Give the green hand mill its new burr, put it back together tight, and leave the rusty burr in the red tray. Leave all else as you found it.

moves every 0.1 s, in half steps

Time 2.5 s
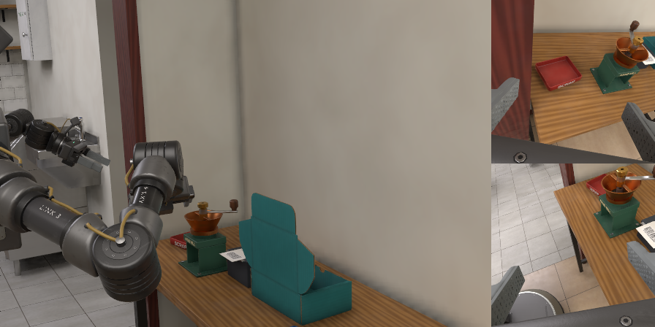C511 R446594611480552583596495526110e448586501 L387594739587548500502495400110e270585745

hold
R500496500 L500496500
R500484500e500486500 L500484500e500486500
R500470500e500470500 L500470500e500470500
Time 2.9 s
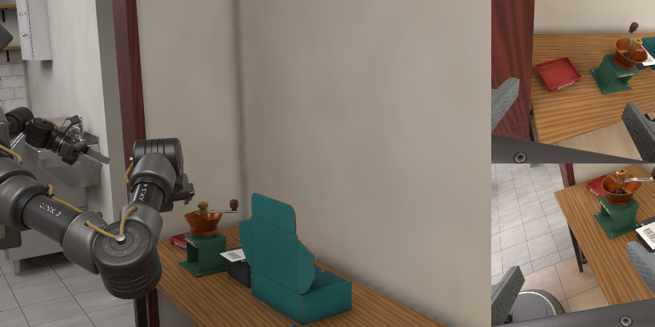C511 R446591611480552583596495526110e448585501 L387592739588548500502495400110e271584745

R500456500e500458500 L500456500e500458500
R500448500e502452502 L498448498e502452502
R500444500e502448502 L500444498e502448504
R500450500e502452500 L500450500e502450502
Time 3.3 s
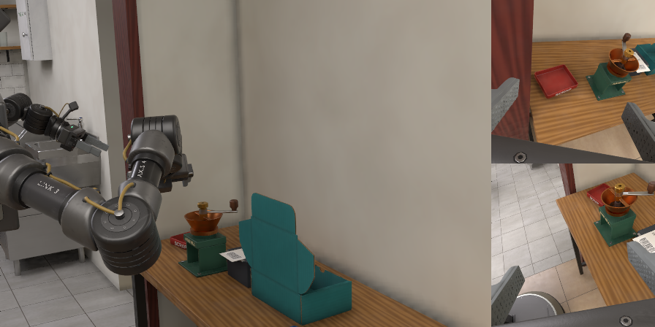C511 R446580611480552583596495526110e448575501 L387581739587548499502495400110e271574745

R498458500e500456498 L500456502e500456500
R500460500e498458498 L500458500e500458500
R500458498e500458500 L500458500e500458500
R500456498e500458500 L500458500e500458500
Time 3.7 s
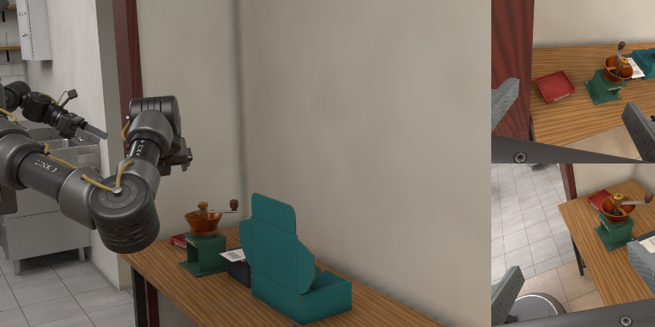C511 R446573611480552583596495526110e448566501 L387573739587548500502495400110e271565745

R500458500e500458500 L500458500e500458500
R500462500e500460500 L500462500e498460498
R500466500e498462500 L500466500e498462496
R500476500e496470498 L500476500e496472494
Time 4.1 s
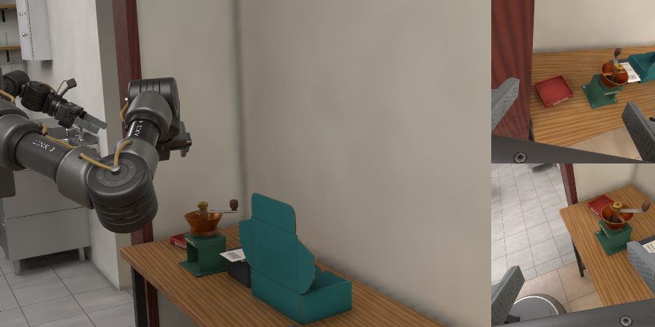C511 R446563611480552583596495526110e448557501 L387564739587548500502495400110e271556745

hold
hold
hold
hold
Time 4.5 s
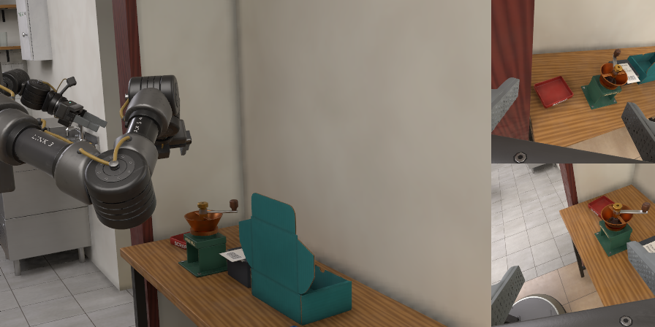C511 R446563611480552583596495526110e448555501 L387564739587548500502495400110e270555745

hold
R498498500 L498500498
L494516498494498502500
L484552495482494505500
L475588487468490508500e478562457
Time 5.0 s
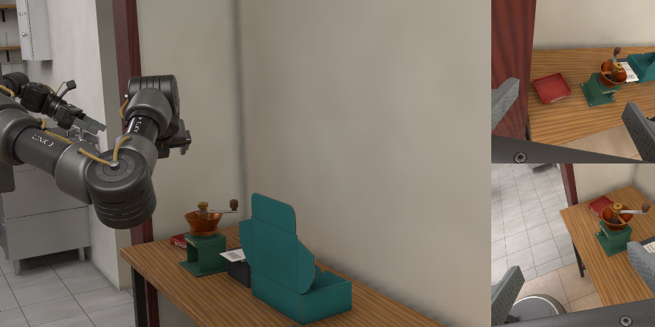C511 R446563611480552583596495526110e448555501 L386569739587550498504489401110e269557742

L471604477461488510500e481576447
L475590471466490508500e484564451
L485556475480496505500e492538468
L495522488492498504500
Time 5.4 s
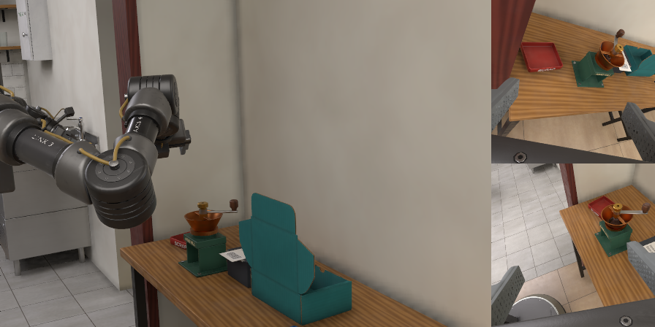C511 R446563612480552583596495526110e448556501 L381586734584553492511468406110e265571733

L500504496
hold
hold
B500500499
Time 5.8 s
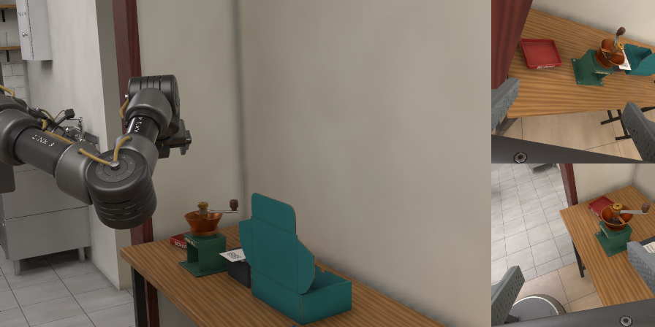C511 R446563611480552583596495526110e448555501 L381587733584554492512467406110e266571733

B500500493
B500500482
B500500469
R502500496 L504498498 B500500458
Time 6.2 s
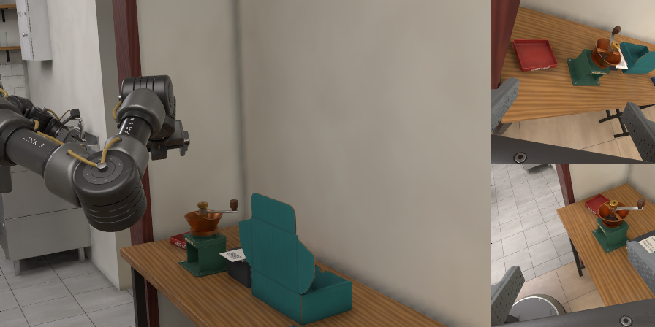C511 R446563606484552584597495522110e443555495 L387587731583554488508467406110e272571736

L504498498500502500500 B500500449
R500500496 B500500441
B500500433
L500500498 B500500427
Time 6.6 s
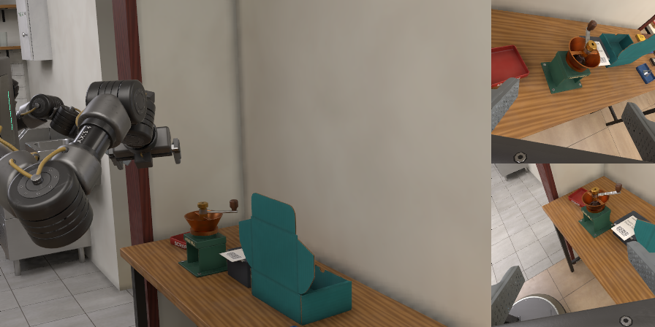C511 R445563589496552585600495507110e423555478 L405587721581554475493467406110e296570744

B500500423
B500500420
B500500420
B500500420
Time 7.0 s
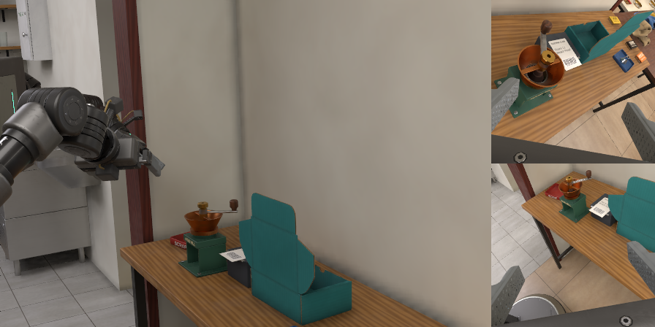C511 R438563560518552583598495482110e391555460 L433587698572554456469467411110e329570748

B500500422
B500500427
B500500433
B500500442
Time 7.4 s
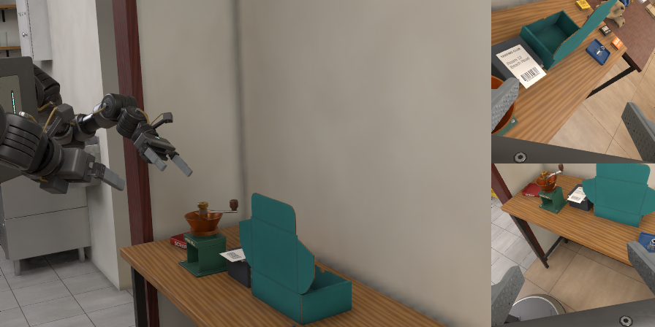C511 R427563540534552578593495463110e359555450 L450587676561554443453467418110e361570745

B500500450
B500500460
L500500504 B500500471
B500500482
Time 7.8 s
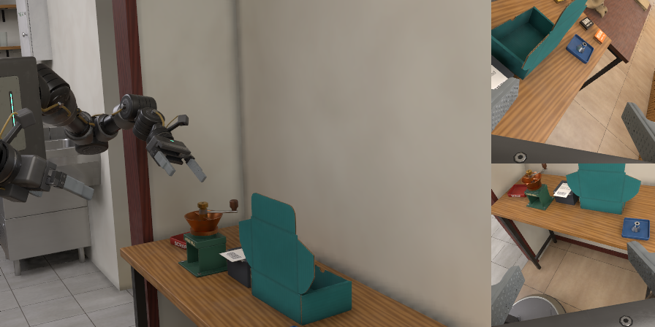C511 R418563527545552573587495450110e339555447 L459587659553554435442467426110e378570740

R502500502 B501500493
L498500504 B508500499
B521500501
L504502498500498500500 B536500500
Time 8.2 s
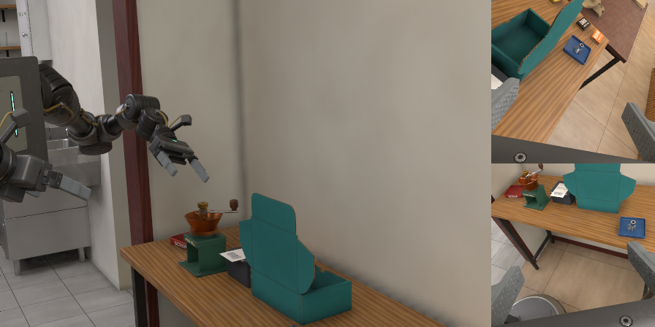C511 R417562525546552572586494449110e341555446 L461587656552554433440467427110e383570738

R512504495 B548500500
B556500500
B561500500
B562500500
